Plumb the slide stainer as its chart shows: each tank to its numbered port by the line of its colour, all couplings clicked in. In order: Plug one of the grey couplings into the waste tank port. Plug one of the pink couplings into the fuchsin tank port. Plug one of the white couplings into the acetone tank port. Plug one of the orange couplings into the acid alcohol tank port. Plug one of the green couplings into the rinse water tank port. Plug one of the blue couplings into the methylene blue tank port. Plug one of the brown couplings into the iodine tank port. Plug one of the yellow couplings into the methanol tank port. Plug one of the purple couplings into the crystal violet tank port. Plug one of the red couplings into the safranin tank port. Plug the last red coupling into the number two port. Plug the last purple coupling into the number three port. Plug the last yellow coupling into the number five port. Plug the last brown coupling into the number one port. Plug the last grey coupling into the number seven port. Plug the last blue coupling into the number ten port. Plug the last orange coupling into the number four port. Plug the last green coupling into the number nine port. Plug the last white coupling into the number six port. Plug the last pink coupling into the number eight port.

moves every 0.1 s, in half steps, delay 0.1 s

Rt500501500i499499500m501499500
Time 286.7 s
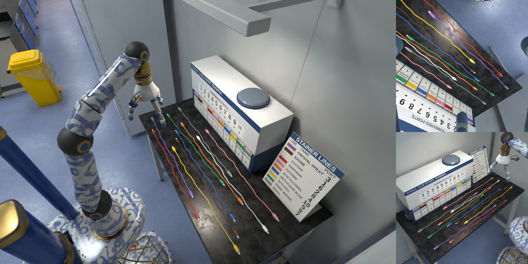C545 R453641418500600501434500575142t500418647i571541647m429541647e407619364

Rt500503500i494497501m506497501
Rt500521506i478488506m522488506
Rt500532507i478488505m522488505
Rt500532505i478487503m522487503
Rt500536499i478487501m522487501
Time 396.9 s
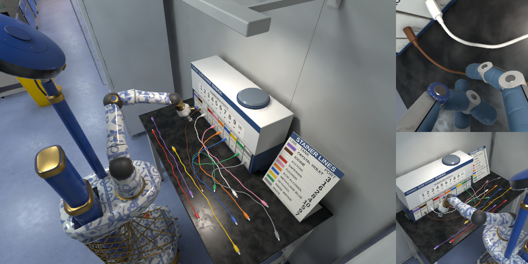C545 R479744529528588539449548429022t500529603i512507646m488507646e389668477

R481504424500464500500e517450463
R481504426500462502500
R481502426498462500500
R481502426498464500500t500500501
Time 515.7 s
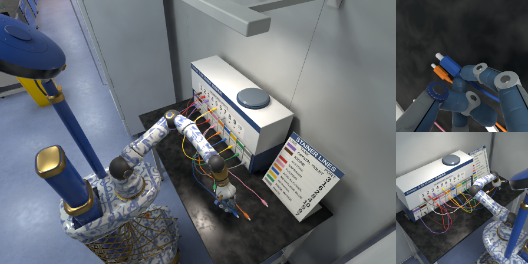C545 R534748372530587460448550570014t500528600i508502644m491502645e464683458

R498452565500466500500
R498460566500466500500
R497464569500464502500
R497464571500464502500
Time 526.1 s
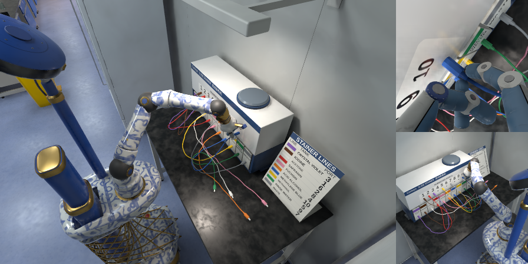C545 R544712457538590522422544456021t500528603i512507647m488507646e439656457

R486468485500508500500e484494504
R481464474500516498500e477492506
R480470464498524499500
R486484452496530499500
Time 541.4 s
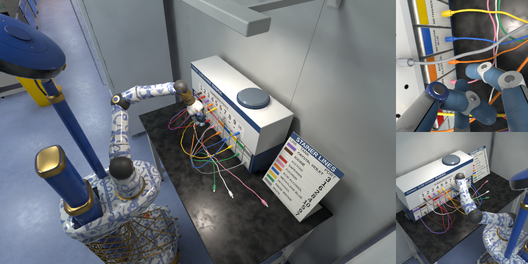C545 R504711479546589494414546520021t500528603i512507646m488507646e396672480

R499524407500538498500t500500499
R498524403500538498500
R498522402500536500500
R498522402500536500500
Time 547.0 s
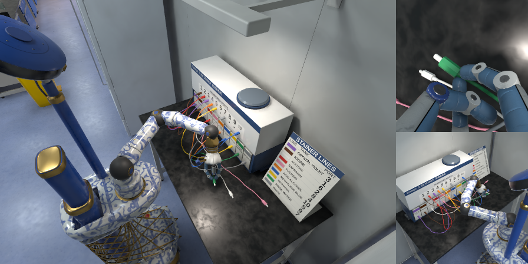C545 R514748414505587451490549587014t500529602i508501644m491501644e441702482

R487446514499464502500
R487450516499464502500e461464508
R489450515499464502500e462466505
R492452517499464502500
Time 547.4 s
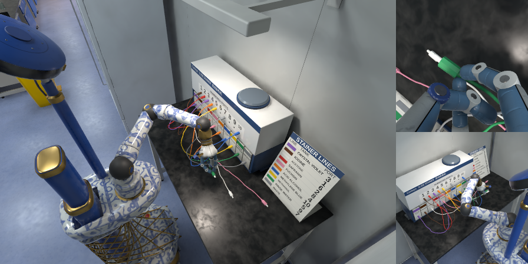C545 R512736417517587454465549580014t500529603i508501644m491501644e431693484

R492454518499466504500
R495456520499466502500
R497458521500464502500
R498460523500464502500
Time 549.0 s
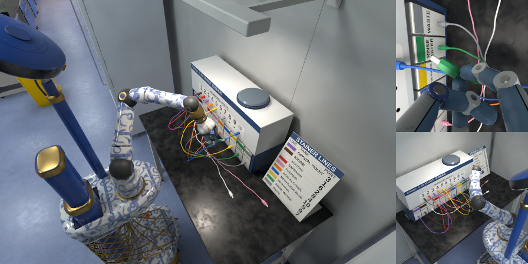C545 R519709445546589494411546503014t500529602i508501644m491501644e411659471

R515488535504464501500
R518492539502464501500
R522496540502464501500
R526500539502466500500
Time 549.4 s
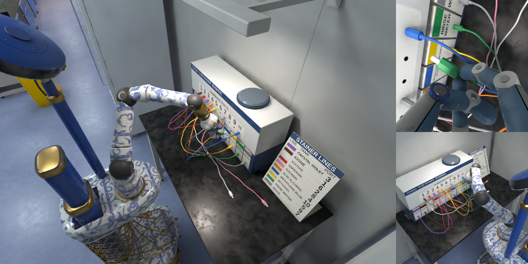C545 R522707454544589508413545480014t500529603i508501644m491501644e414652464

R530506536504470499500
R533514531502474501500
R534518527502478501500
R528520522502486500500
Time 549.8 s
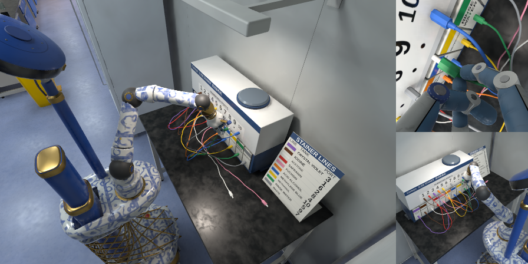C545 R529709462540590518419544461014t500529602i508501644m491501644e421650460

R522516515502492500500
R512510507
hold
R500500498500500498500
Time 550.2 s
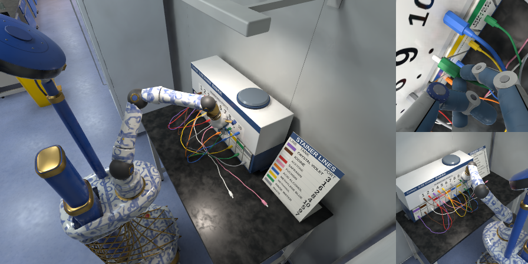C545 R533713465539590522421545458014t500529603i508501644m491501644e427652460

hold
hold
R500498500
hold
R502504500500498500500
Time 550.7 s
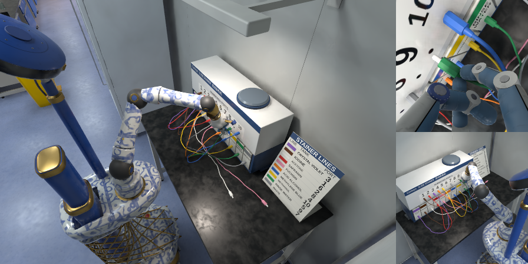C545 R533712465540589521422545457014t500529602i508501644m491501644e427652460

R504508499
hold
R500502500
hold
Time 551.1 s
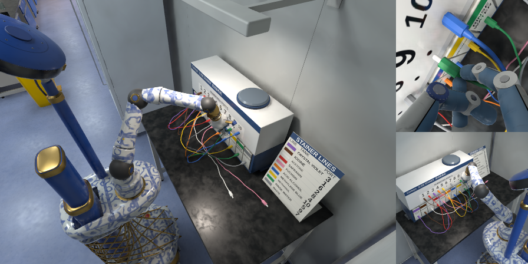C545 R533714465539589522422545457014t500529602i508501644m491501644e428652460

hold
R502498501500498500500
R505498505
R507500504
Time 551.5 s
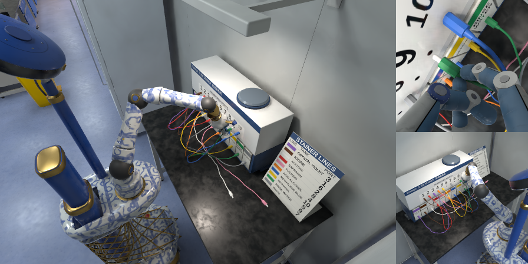C545 R534713465539589522422545456014t500529602i508501644m491501644e428652460

R507500502
R507500502502500500500
R507500502
R505498503
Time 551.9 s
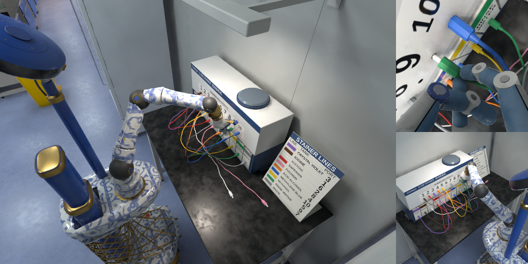C545 R535714466539589523422545456014t500529602i508501644m491501644e429653460

R503498503
R502496501
R502496501
R502494500e501506506
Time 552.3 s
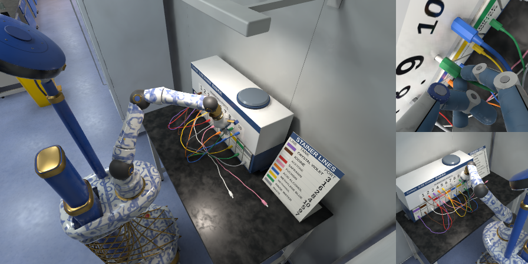C545 R536713466539589523422545456015t500529603i508503645m491502644e430653460

R502494500e501506506
R502494501e500500502
R502494501e500498500
R502496501e502500500
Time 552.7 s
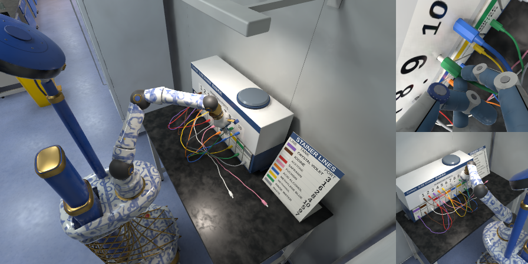C545 R536712467539589523422545456015t500529602i508503645m491503644e430654461

R505498503e504502499
R509498504
R512496505
hold
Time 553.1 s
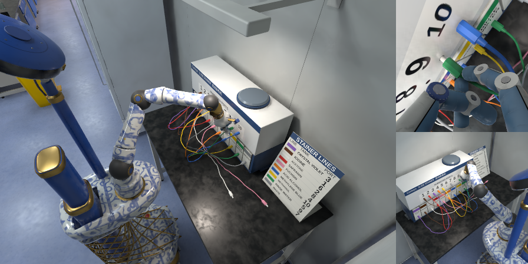C545 R537711467539589523422545456016t500529602i508505645m491505645e431654461

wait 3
R505500503
hold
R510500506
R515498509
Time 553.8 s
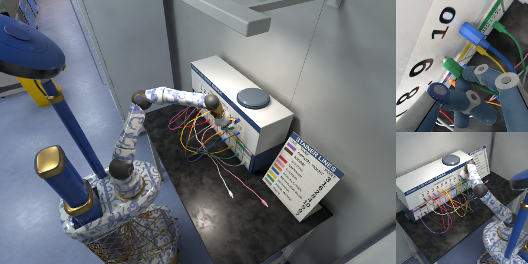C545 R537711467539589523422545456016t500529602i508505645m491505645e432654460

R517498508
R519496510
R521496511
R522496513
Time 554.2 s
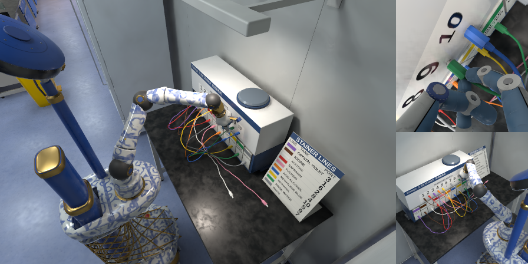C545 R539710468539589522422545456020t500529602i508510646m491510645e434656461

R519498510t500500499
Rt500499498
R502504501
R493510498
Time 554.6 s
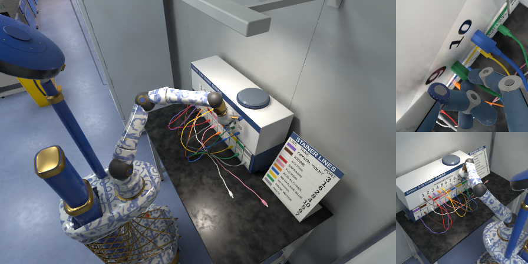C545 R541710469538590522422544456024t500528601i507513646m491513646e436656460

R491512496t500500501i487489492m514490492
R491508496
R495506497
hold
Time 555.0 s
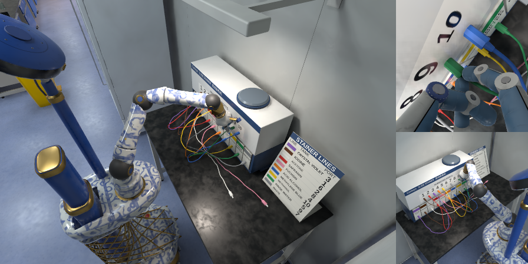C545 R539711468539589523422545456014t500528601i508504645m492504644e433655461

hold
hold
Rt500500499i504503499m495503499
Ri509505499m491505499
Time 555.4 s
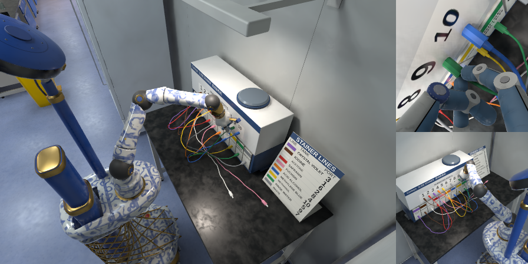C545 R538712468539589523422545456014t500528602i508503645m492503644e432655461

Rm491506499
Ri507505501m494504501
Ri500501502m501501502
Rt500500501i497499502m505499502
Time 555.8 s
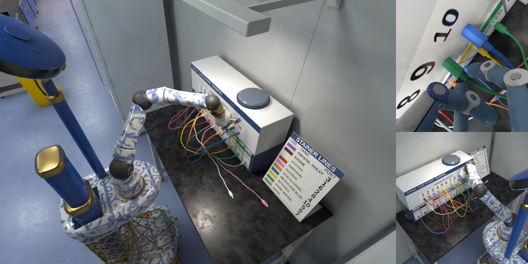C545 R538712468539589523422545456027t500528601i516508644m483508644e432655461

Rt500500502i496498502m505498502
hold
hold
Ri499500500
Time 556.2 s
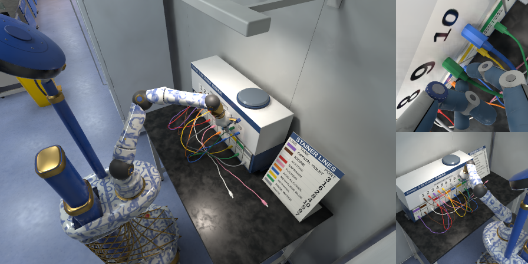C545 R538712468539589523422545456022t500528603i513507647m487507646e432655461

Ri499500500
hold
R500496498
R492484494500504500500
R484470486500508500500t500500499
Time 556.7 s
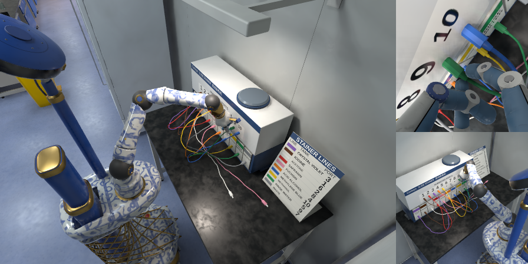C545 R538712468539589523422545456021t500528603i512507647m488507646e432655460

R480462470500516500500
R481462451500524500500
R486480436500532498500
R494500427498536499500t500500501
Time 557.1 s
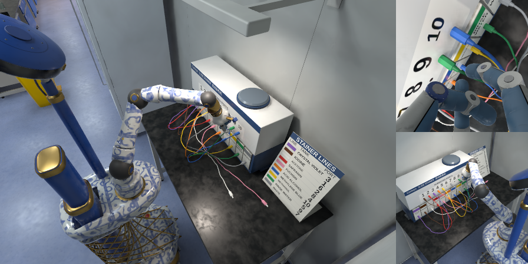C545 R535704461542589518418546466021t500528602i512507647m488507646e427652459

R500516426498538500500
R504526427498538500500
R505530431498538499500t500500499
R503534439500538498500t500500498
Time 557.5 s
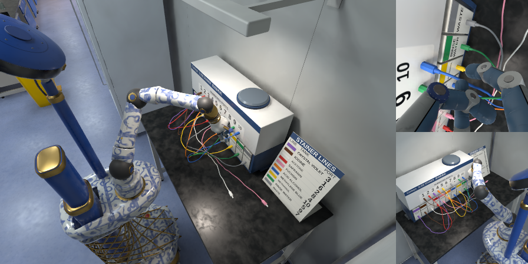C545 R534707444546589505412546490021t500528603i512507647m488507646e426653461

R503538446500538498500t500500499
R502540450500538500500
R501540454500538500500t500500501
R502542458500536498500e523544527
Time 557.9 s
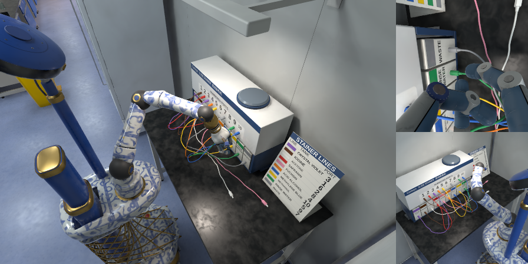C545 R535715431546588492413547516021t500528601i512507647m488507646e430659466

R502544460500536498500
R500544461500538500500
R499544463500538500500
R501546465500538498500
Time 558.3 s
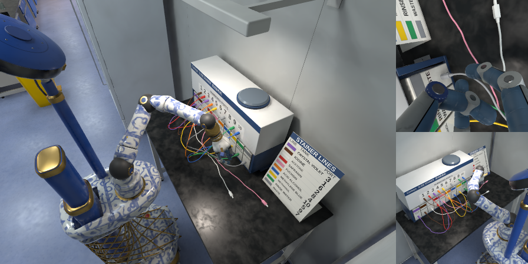C545 R535725422543588479422548540021t500528602i512507647m488507646e435668471

R501548465500538498500t500500499
R499550465500536500500
R500552467498536500500
R500552469498536499500
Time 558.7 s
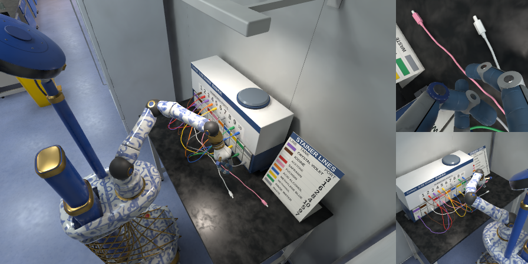C545 R535736413536588468437548561021t500528601i512507647m488507646e442679474

R501552471498534499500t500500501
R502552475498532500500
R502550477498528500500
R501544481500522500500
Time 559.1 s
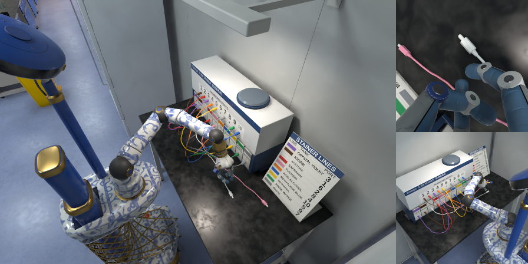C545 R535747407526587458455549574021t500528602i512507647m488507646e449691475

R501536487500516500500
R502528491500512500500
R503516495t500500499
hold
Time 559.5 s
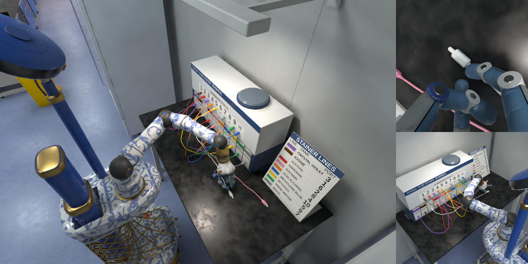C545 R535756403520587454466550580021t500528602i512507647m488507646e453697474

hold
hold
R495506497500502500500t500500501
R492512494500504500500
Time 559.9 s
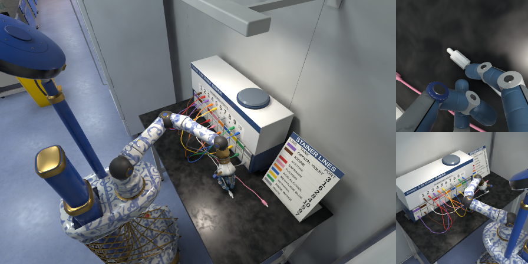C545 R535757403519587454466550580021t500528601i512507647m488507646e453698474

R494514493
R497516495500502500500
R499514496
R500512498
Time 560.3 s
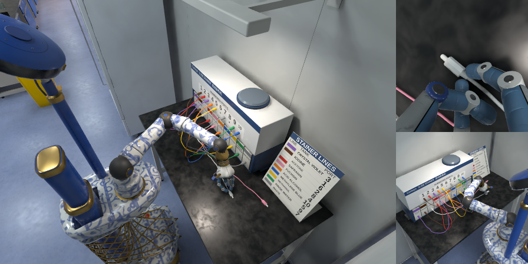C545 R534760402518587454468550581021t500528602i512507647m488507646e454699474

Rt500500499
Ri501502501m500501501
Ri501503502m501503502
Ri502505503m501504503
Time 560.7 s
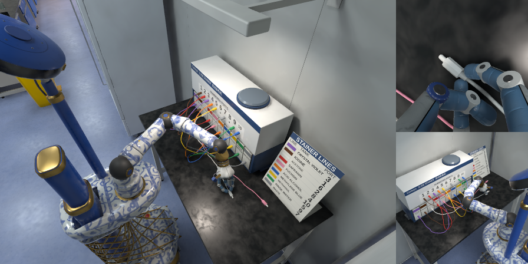C545 R534761402518587454468550581019t500528601i511505646m488505646e454700474

Rt500500501i502506503m500505503
Ri503507502m500506502
Ri494501499m507500499
Ri484493490m516493490
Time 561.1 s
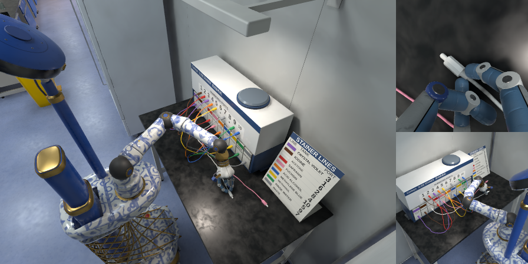C545 R534760402519587454468550581019t500528602i511506647m490506647e454700474

Rm514493491
Rt500500498m512496492
Ri487499493m512500494
Ri487500494
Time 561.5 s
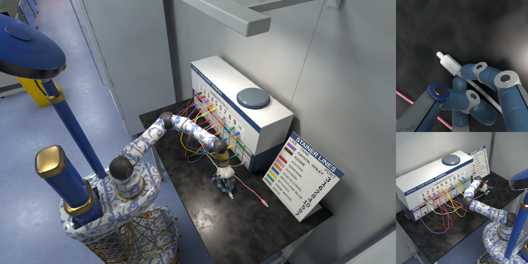C545 R534761402518587454468550581014t500528601i509502645m492501645e454700474

hold
hold
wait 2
R499482502500494500500
R497462505500488500500
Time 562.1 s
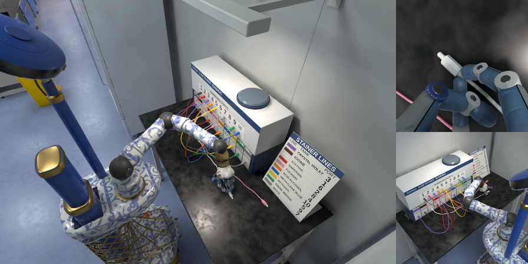C545 R534761402518587454468550581014t500528600i509503645m492502645e454700474

R494446510500482498500e477468508
R492436517500476498500
R488428526501470498500
R485424531501466498500
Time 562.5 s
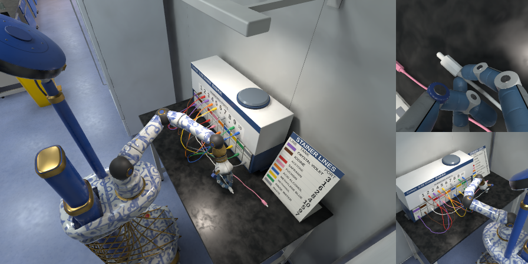C545 R533750404525587457458550575014t500528600i509503645m492502645e449692476

R484424535501466498500
R485426539502466500500
R482432542500464500500
R479438547500464500500
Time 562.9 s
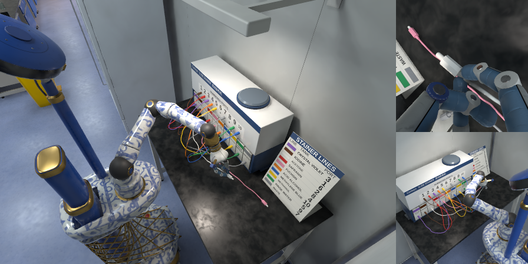C545 R530733412537587467440550563014t500528600i509503645m492502645e437677476

R474442554500466500500
R472448559500466500500
R467458566500464502500e437470497
R465464573499464502500
